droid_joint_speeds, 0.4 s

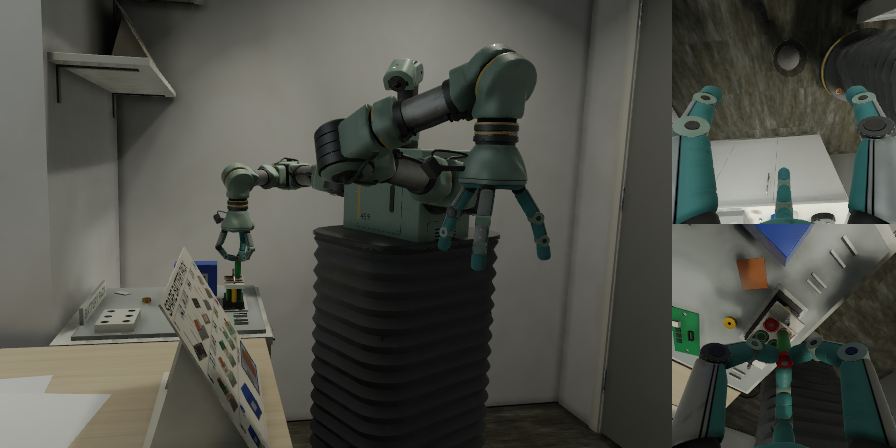R joints 100 103 -103 135 -129 110 12, 237 -458 138, -1 -1 -100, -97 25 1, 13, tips 0 -14 132, 13 7 131, -13 7 132. L joints 99 1 66 106 18 142 102, 330 500 334, 0 0 -100, 0 -100 0, 142, tips 0 82 147, 71 -41 147, -71 -41 147. Torso joints 321. Base. Camera 971 996 470, -59 -79 -13, -80 60 3

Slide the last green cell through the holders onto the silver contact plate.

[-0.01, 0.00, -0.02, 0.00, 0.00, -0.03, 0.02, 1.00, 0.000, 0.000, 0.000, 0.000, 0.000, 0.000, 0.000, 0.000, 0.000, 0.00, 0.00, 0.00, 0.00, 0.00, 0.00, 0.00, 0.00, 0.000, 0.000, 0.000, 0.000, 0.000, 0.000, 0.000, 0.000, 0.000, 0.000, 0.000, 0.000, 0.000]
